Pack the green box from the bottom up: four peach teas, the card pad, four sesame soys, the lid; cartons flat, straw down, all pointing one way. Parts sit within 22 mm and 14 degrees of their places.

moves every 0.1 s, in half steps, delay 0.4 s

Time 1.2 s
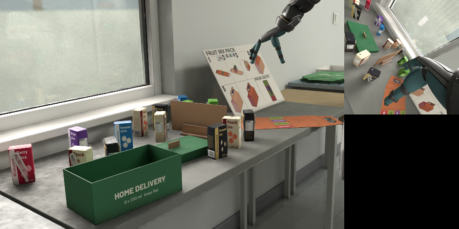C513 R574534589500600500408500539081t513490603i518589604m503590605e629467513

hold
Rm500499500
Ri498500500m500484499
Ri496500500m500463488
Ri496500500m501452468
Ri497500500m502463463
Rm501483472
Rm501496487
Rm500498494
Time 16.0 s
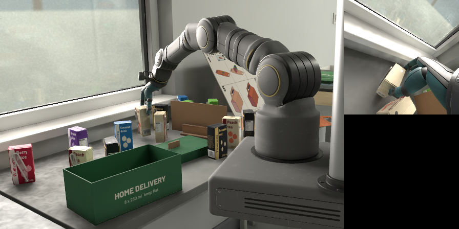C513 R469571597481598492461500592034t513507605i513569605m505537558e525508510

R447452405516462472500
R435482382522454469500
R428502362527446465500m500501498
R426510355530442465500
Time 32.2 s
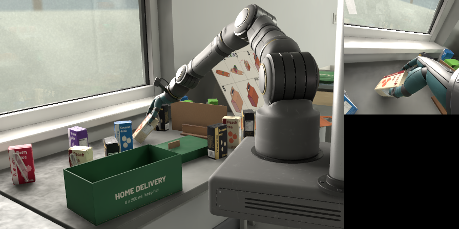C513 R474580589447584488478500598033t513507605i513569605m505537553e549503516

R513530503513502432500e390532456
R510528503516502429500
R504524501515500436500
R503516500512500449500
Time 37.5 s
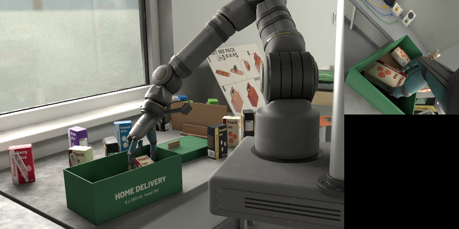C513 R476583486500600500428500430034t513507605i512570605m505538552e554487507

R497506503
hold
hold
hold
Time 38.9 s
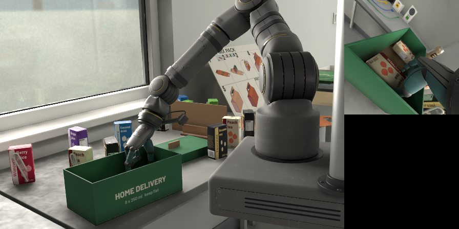C513 R474589489500600500428500430038t513505604i512572605m505538552e550492510

R505402507502510501500m500500504
R514400517503520503500m500500503
R543426545505532504500
R571456574506542502500
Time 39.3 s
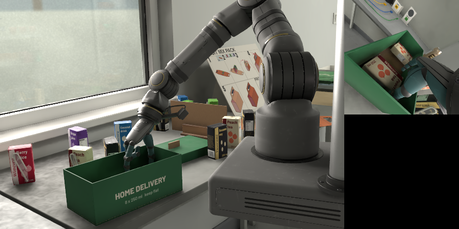C513 R474584488500600500428500430043t513501605i512577605m505536558e552489508

R594484599507548504500
R602496608507550504500
R604500612507550504500
R604502612509548502500
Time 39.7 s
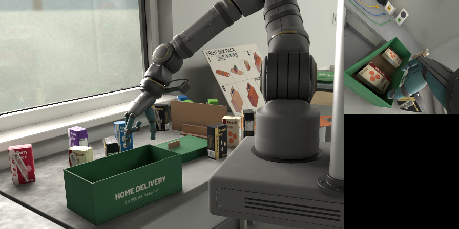C513 R476567491499600502422500438043t513501605i513577605m505536562e561479499

R604500612510550501500
R604500612510550501500
R604500612511550499500
R604500612511550499500
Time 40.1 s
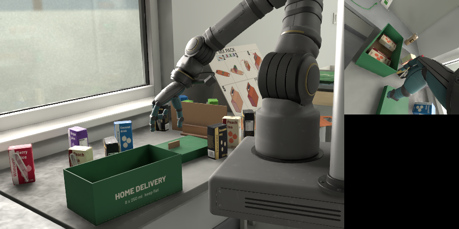C513 R493565510497600507407500464043t513501605i513577605m505536562e577476490

R602502611510550498500
R602500611510550498500
R596500606510546498500
R587500595510542498500
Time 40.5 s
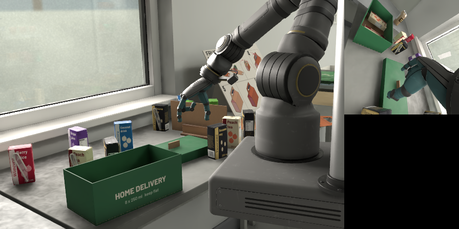C513 R511565530499599513400500493043t513501605i513577605m505536562e585476483

R564500573507532498500
R542500549504522498500
R520500525
hold
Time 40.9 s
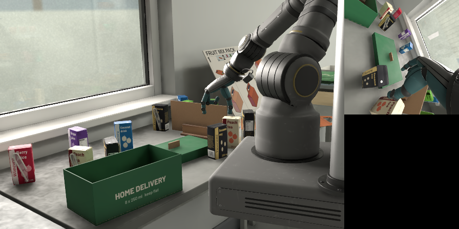C513 R530565549505598518403500523043t513501605i513577605m505536562e588477481

R500500503501502498500
hold
hold
R498506499
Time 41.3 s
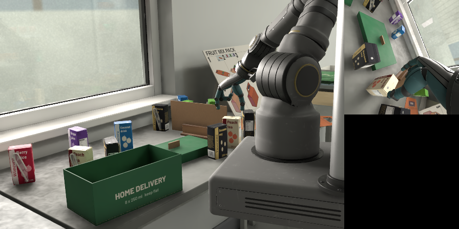C513 R539566560508598520408500538043t513501605i513577605m505536562e588478483

R498514499
R498528499500498500500
R500540500
R500548500
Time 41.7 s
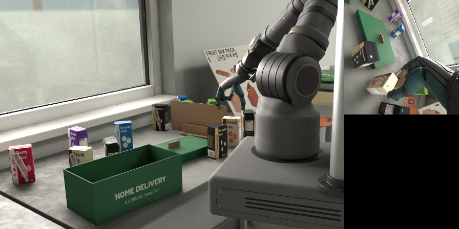C513 R540566560509597521408500539043t513501605i513577605m505536562e588478483

R500546500
R497536500
R498524499
hold
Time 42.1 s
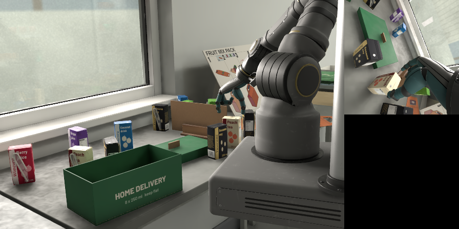C513 R540570560509597521408500538043t513501605i513577605m505536562e589479485

R500504500
hold
hold
hold
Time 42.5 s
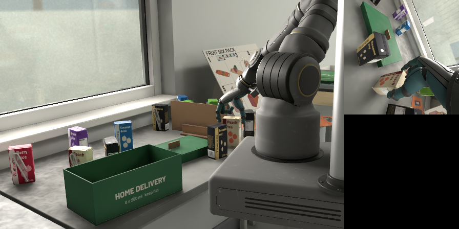C513 R540577560509597521408500538043t513501605i513577605m505536562e590483488

R497504500t500502500i500497500
R497508500t500504500i500495500
R497508500t500504500i500495500
Rt500504500i500495500
Rt500504500i500495500
Ri500499500
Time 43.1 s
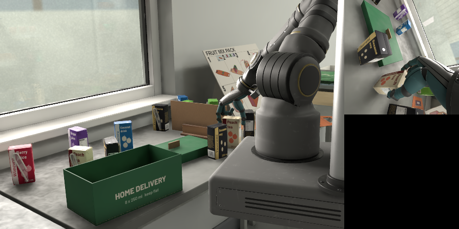C513 R540578560509597521408500538042t513502605i513576605m505536562e591483489

Rt500506500i500493500m500500499
Rt501514500i501485499m500500497
R500488500t502520498i502478497
R499472502499502502500i502480497m500500497
R490442505490510505500t501522497i502479496m500500497
R478422510482520508500
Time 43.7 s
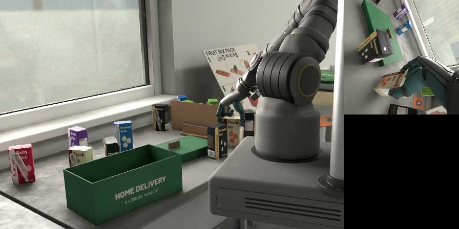C513 R540578560509597521408500538036t513506604i513571605m505536562e591484489

R449424520476528513500m500500497
R418444528472532518500
R388474539470534519500
R370494544471536522500m500500498
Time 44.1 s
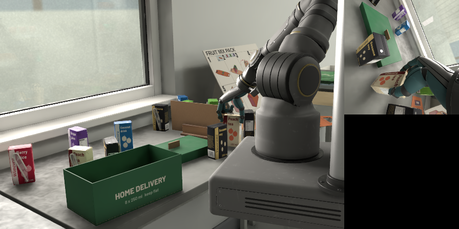C513 R540574560508598519408500540033t514507605i513569605m505536558e590482487

R360508546472536523500
R358512547474536525500
R358514547475536526500m500501498
R359516545477536527500
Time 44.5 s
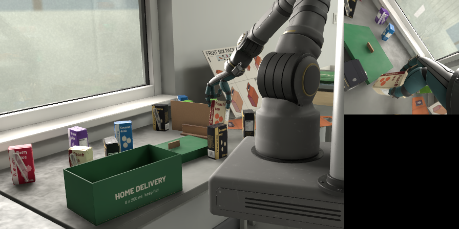C513 R528564564501600502417499556033t513507605i513569605m505536556e579477490

R364520542478536529500
R375528538481536528500
R412548530485530524500
R452564519491524516500
